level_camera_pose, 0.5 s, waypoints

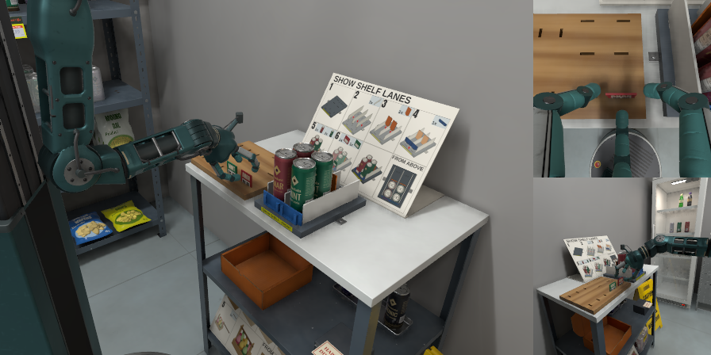R -60 527 1010, 48 79 39, 24 31 -92, 53, tips 0 -41 152, 35 20 152, -20 11 155. Base. Camera 600, 1 48 88, 100 -2 0
R485632502548579539524531408053t500500500i500500500m500500500 B500500500

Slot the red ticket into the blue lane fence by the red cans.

R485634503548579539524531408045m510494497
